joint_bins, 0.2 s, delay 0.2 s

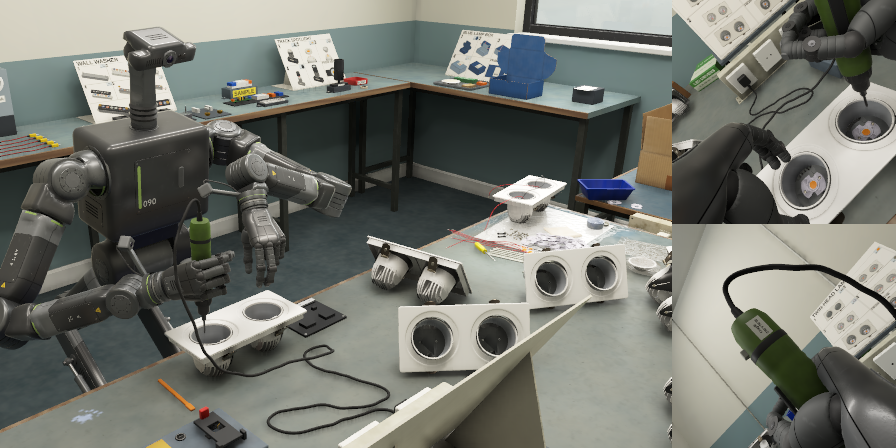R joints 21 40 -21 118 46 -1 78, 513 -124 1013, 30 94 16, 87 -34 35, 0, tips 20 34 120, 19 44 117, 6 45 79, -10 40 76, -24 40 70. L joints 77 20 -64 117 47 -97 66, 455 -19 920, -2 -9 -100, -96 28 0, 57, tips 15 -10 125, 23 -82 125, 6 -83 125, -10 -40 66, -21 -39 60. Torso joints 211. Base. Camera 1492 -877 1572, -63 68 -37, 73 69 1

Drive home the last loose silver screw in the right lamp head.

126 130 123 124 127 137 128 0 128 128 128 128 128 128 128 128 128 128 128 128 128 128 128 128 128 128 128 128 128 128 153 128 128 128 128 128 128 128 128 128 128 128 128 128 128 128 128 128 128 128
